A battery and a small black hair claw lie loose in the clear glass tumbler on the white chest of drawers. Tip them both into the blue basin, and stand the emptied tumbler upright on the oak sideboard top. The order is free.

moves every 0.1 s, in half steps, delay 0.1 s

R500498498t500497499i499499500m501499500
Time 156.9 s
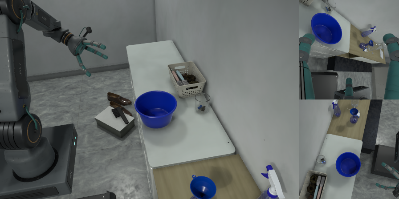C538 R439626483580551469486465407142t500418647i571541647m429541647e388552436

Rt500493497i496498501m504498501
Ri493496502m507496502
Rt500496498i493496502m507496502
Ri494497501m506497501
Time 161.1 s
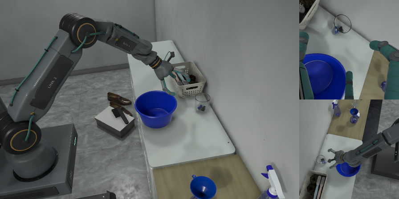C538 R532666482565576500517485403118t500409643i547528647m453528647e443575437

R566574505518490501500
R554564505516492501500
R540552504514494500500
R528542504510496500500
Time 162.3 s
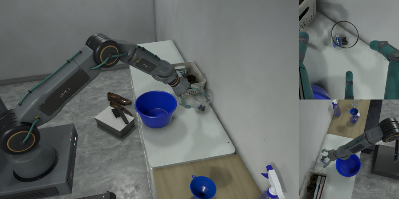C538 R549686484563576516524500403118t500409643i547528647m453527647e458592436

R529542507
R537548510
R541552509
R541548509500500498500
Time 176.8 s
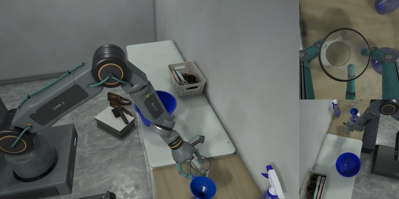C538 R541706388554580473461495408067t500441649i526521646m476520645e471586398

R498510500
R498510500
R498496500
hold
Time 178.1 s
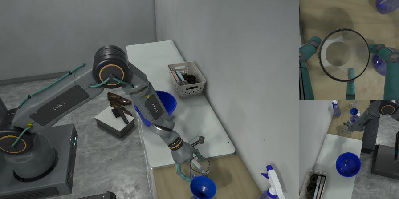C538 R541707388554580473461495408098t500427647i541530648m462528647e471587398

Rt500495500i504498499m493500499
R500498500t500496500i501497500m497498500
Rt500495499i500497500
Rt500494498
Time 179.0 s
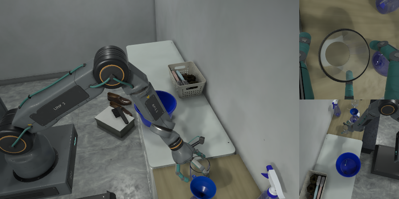C538 R541707388554580473461495408116t500411644i547527647m453527647e471587398

R489484504t500498499
R480468509
R469450515t500501500
R461434518
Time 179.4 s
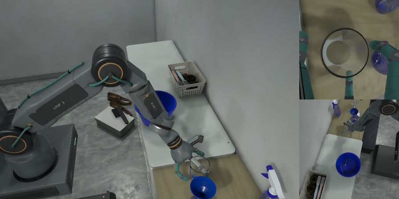C538 R540705388554580473461495408118t500408642i547527647m453527647e470585399

R452420521
R449410524
R452410523
R458416520
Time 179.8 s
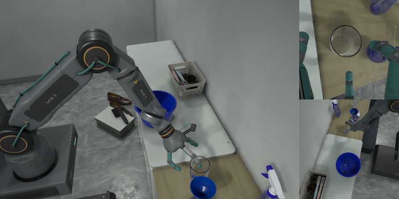C538 R532692392554580473461495408117t500409643i547527647m453527647e461573401

R467432515
R476448510
R487468506
hold
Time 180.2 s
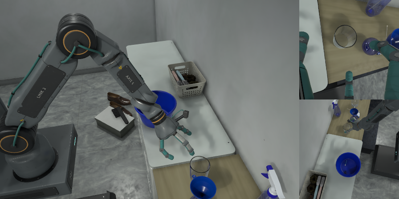C538 R526679395554580473461495408117t500409643i547527647m453527647e451563401

hold
hold
hold
hold
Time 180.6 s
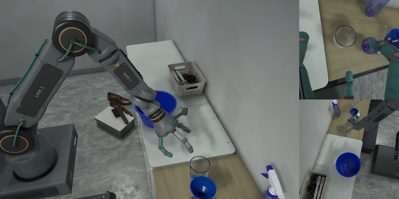C538 R525677396554580473461495408117t500409643i547527647m453527647e449561401

R498500498
hold
hold
hold
hold
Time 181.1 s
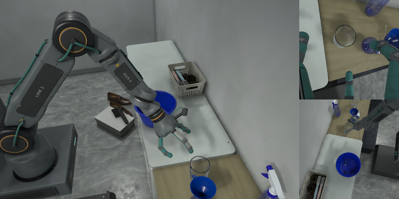C538 R525677396554580473461495408117t500409643i547527647m453527647e449561401

hold
hold
hold
hold
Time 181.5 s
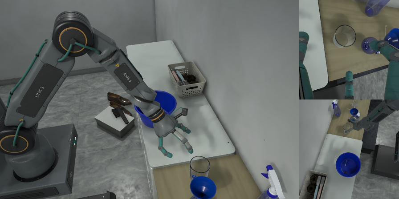C538 R525677396554580473461495408117t500409643i547527647m453527647e449561401

hold
hold
hold
hold
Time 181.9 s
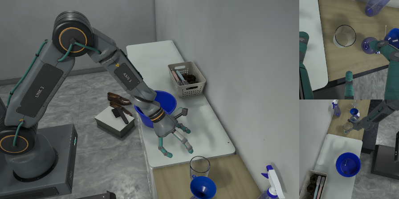C538 R525677396554580473461495408117t500409643i547527647m453527647e449561401

done
